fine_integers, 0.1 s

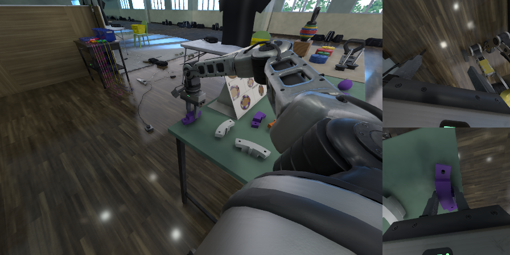R 496 -475 33, 0 0 -100, 100 3 0, 35. L 361 330 142, 0 0 -100, -60 -80 0, 110. Base. Head -46 40. Camera 100 -61 431, 53 -55 -64, -72 -70 0
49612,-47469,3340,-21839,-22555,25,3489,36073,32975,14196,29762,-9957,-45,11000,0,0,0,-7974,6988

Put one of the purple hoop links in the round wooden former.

48264,-48025,6600,-22041,-22367,13,0,36044,32998,14242,29761,-9956,-31,11000,5,-1,1,-7974,6988
